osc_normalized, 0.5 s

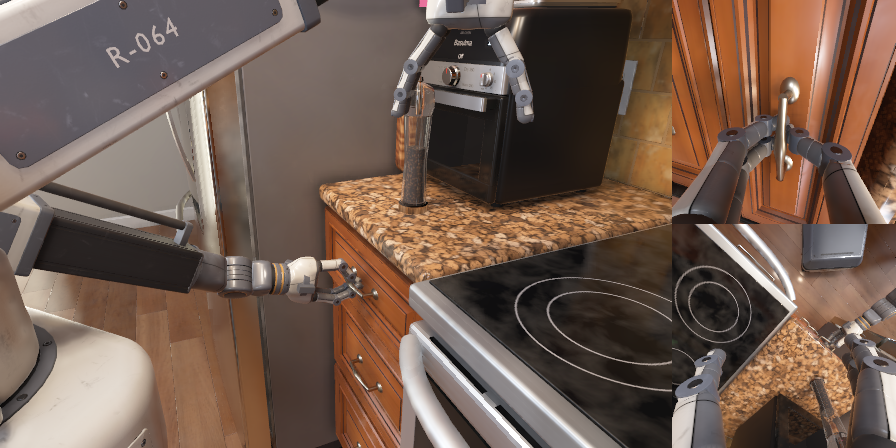R 528 -416 444, 0 0 -100, 0 100 0, 126, tips 0 -75 146, 12 74 147, -12 74 147. L 703 -211 60, 67 -69 -25, 17 -18 97, 0, tips 0 2 144, 12 -2 145, -12 -2 145. Camera -44 -498 527, 84 37 -39, 39 -92 -1

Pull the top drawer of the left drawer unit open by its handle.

[-0.004, 0.004, 0.002, 0.000, 0.000, 0.000, -1.00, 0.000, 0.000, 0.000, 0.000, 0.000, 0.000, 0.000, 0.000, 0.000, -0.430, 0.435, -0.005, 0.176, 0.148, -0.158, 1.00, 0.000, 0.000, 0.000, 0.000, 0.000, 0.000, 0.000, 0.000, 0.000]
